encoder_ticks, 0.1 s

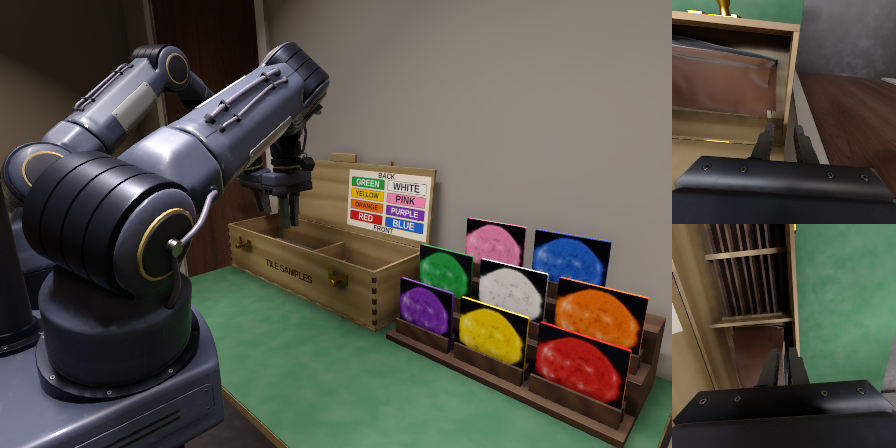R joints -26 74 30 51 -45 78 -33, 522 157 172, 0 0 -100, -100 0 0, 14. L joints 6 50 -28 64 10 51 -28, 616 415 152, 21 0 -98, 0 100 0, 28. Torso joints 573. Base. Camera -38 -610 412, 66 71 -25, 73 -68 -3
1749,2888,2386,2630,1533,2935,1668,14,2111,2613,1727,2778,2158,2623,1730,28,573,0,0,2048

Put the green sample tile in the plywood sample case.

1749,2888,2386,2630,1533,2935,1668,14,2090,2552,1717,2836,2143,2629,1728,28,573,0,0,2048
